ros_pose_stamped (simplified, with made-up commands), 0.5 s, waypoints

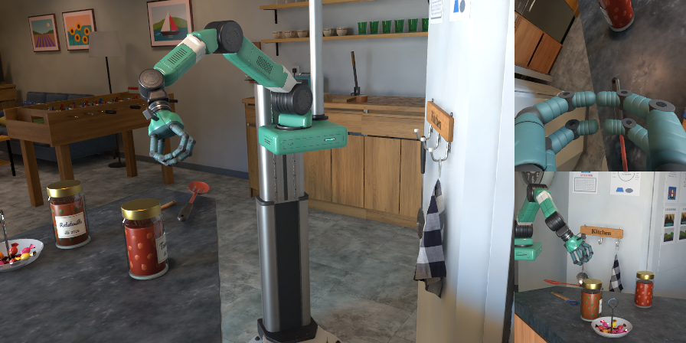R 497 -494 172, 64 12 -76, -35 -84 -42, 0, tips 19 -12 128, 18 3 127, -18 10 127, -18 -10 127. Camera 1779 -641 484, -93 27 -26, 29 96 -5
pose: {position: {x: 0.4970, y: -0.4936, z: 0.1721}, orientation: {x: -0.906, y: 0.243, z: -0.313, w: 0.150}}
gripper: {position: 0.0000}
thumb: {thumb_x: 0.0186, thumb_y: -0.0116, thumb_z: 0.1277}
index: {index_x: 0.0184, index_y: 0.0030, index_z: 0.1265}
middle: {middle_x: -0.0184, middle_y: 0.0103, middle_z: 0.1267}
ring: {ring_x: -0.0184, ring_y: -0.0101, ring_z: 0.1268}

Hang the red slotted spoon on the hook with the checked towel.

pose: {position: {x: 0.5599, y: -0.4008, z: 0.1925}, orientation: {x: -0.921, y: 0.093, z: -0.335, w: 0.177}}
thumb: {thumb_x: 0.0187, thumb_y: -0.0070, thumb_z: 0.1312}
index: {index_x: 0.0184, index_y: 0.0050, index_z: 0.1305}
middle: {middle_x: -0.0184, middle_y: 0.0047, middle_z: 0.1309}
ring: {ring_x: -0.0184, ring_y: -0.0045, ring_z: 0.1310}
